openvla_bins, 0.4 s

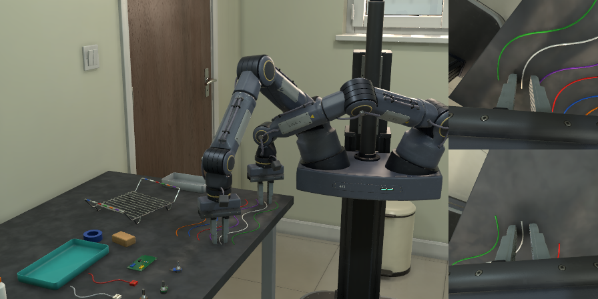R -13 246 1567, 1 96 27, -97 8 -23, 18. L 133 165 1847, 1 96 27, -97 7 -22, 18. Camera 677, -1 -96 -27

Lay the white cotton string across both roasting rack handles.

128 129 128 128 128 128 1 129 129 129 128 128 128 1
